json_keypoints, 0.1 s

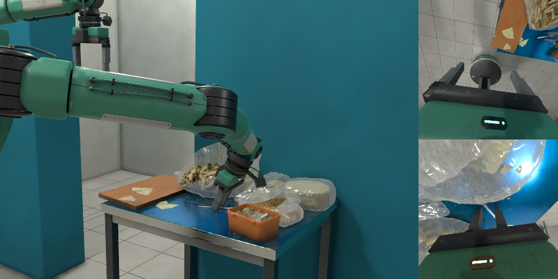R 693 -336 755, -2 41 -91, -100 -6 0, 27. L 575 56 1147, 0 0 -100, 0 -100 0, 110. Camera -469 -1044 1237, 82 53 -20, 54 -84 2
{"right": {"points": [696.3, -385.3, 864.6, 716.9, -335.0, 755.0, 669.8, -337.9, 755.0]}, "left": {"points": [575.2, 56.3, 1266.9, 574.9, -8.6, 1146.9, 574.9, 121.4, 1147.0]}}

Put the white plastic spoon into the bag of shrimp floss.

{"right": {"points": [696.7, -385.5, 864.1, 708.1, -335.7, 754.6, 679.1, -337.5, 754.6]}, "left": {"points": [575.4, 56.2, 1266.8, 575.3, -8.9, 1146.8, 575.3, 121.1, 1146.8]}}
